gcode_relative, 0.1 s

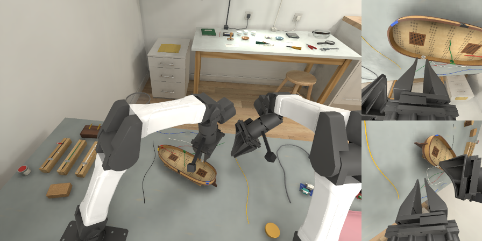R 358 -129 104, -13 65 -75, -18 73 67, 14. L 337 -13 84, 20 -11 -97, 46 89 -1, 20. Camera -78 11 651, 73 10 -68, 14 -99 0

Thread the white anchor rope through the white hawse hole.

T2 G91 G1 X-1.4 Y4.2 Z-0.5 A0.0 B-0.7 C0.2 S20.0
